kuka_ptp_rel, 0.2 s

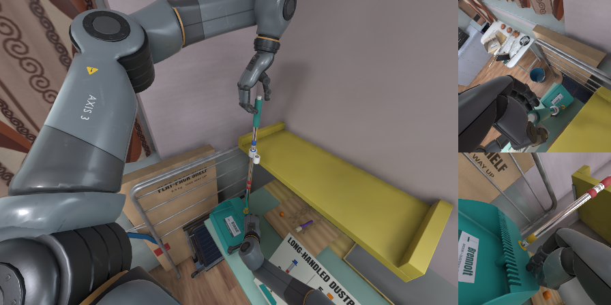R joints 39 -4 -96 35 -44 -46 115, 543 143 920, 52 -1 -85, 78 42 47, 0, tips 13 49 118, 24 49 124, 6 54 126, -13 51 121. L joints 121 57 -107 58 -59 110 -22, 599 199 1516, 34 -29 -90, 67 -59 45, 40, tips 17 -18 123, 26 -75 124, 6 -75 125, -15 -75 121. Torso joints 931. Head 29 38. Camera 120 40 1699, 69 38 -61, 48 -88 0

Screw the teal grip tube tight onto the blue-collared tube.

R: PTP_REL {A1 -0.01, A2 0.11, A3 0.04, A4 0.22, A5 0.02, A6 -0.09, A7 -0.10}
R: SET_thumb({thumb_x 0.5, thumb_y 1.9, thumb_z -1.0})
R: SET_index({index_x -0.5, index_y -1.2, index_z -0.6})
R: SET_middle({middle_x 0.0, middle_y -1.0, middle_z -0.1})
L: PTP_REL {A1 -0.90, A2 -1.40, A3 -0.32, A4 -2.18, A5 4.58, A6 0.32, A7 22.84}
L: GRIP(40.6)
